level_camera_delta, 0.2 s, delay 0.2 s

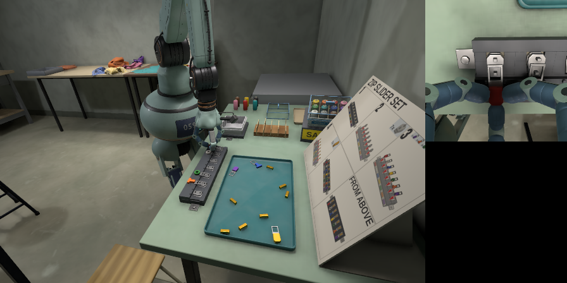R -39 407 705, -1 100 0, -73 0 -68, 15, tips 0 -16 132, 14 8 132, -12 7 132. Base. Camera 433, -4 48 88, 100 8 0

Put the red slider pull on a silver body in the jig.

R500502501500500500501t500499500i501501500m499501500 B500500500
